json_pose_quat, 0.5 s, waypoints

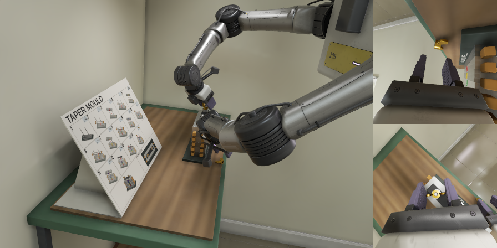R 400 -335 183, -53 -46 -71, -66 75 0, 41. L 339 -170 62, -41 -49 -77, 77 -64 0, 38. Base. Camera 532 766 542, -5 -92 -38, -100 2 8
{"right": {"position": [0.400, -0.335, 0.183], "rotation": [0.358, 0.327, -0.864, 0.133], "gripper": 0.041}, "left": {"position": [0.339, -0.170, 0.062], "rotation": [0.144, 0.850, 0.401, -0.310], "gripper": 0.038}, "base": [0.000, 0.000, 0.000]}

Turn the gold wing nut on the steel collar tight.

{"right": {"position": [0.400, -0.334, 0.183], "rotation": [0.374, 0.199, -0.902, 0.080], "gripper": 0.030}, "left": {"position": [0.340, -0.170, 0.062]}}
